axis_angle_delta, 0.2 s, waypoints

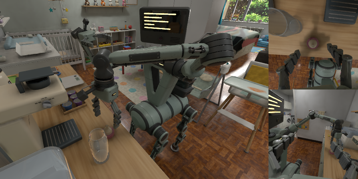R 438 -107 306, -23 97 -7, 97 22 -13, 116. L 596 210 87, 5 -3 -100, 30 -95 4, 92. Camera 736 575 461, -51 -68 -53, -80 60 1

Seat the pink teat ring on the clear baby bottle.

right position: 0.0 0.0 0.0; rotation: 0.62 0.20 0.75 0.1
left position: 0.4 0.0 -1.0; rotation: 0.30 0.79 0.53 3.7
